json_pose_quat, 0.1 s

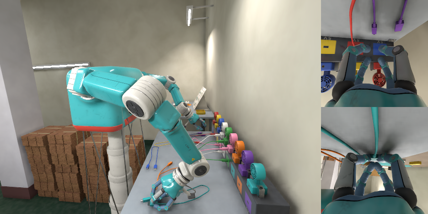R 311 -336 18, -70 -12 -70, -29 -85 43, 9, tips 0 -17 121, 15 0 121, 0 5 115, -4 0 115. L 500 367 73, 68 19 -71, -67 55 -50, 29, tips 0 22 123, 21 0 123, 0 -21 123, -21 0 123. Base. Camera 466 -827 465, -22 96 -19, 97 22 -5
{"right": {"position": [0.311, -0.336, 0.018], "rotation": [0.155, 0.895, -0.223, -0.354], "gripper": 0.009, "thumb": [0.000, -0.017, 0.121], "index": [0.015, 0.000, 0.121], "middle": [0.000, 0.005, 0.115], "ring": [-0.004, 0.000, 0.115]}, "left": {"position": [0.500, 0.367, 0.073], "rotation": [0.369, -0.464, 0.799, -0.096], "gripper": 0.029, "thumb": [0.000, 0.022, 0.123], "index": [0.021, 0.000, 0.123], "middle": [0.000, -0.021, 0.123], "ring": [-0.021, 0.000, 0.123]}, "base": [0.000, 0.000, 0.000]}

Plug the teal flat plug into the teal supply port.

{"right": {"position": [0.310, -0.335, 0.026], "rotation": [0.154, 0.894, -0.222, -0.357], "gripper": 0.000, "thumb": [0.000, 0.016, 0.093], "index": [-0.026, 0.000, 0.077], "middle": [0.000, -0.025, 0.084], "ring": [0.024, 0.000, 0.084]}, "left": {"thumb": [0.000, 0.021, 0.123]}}
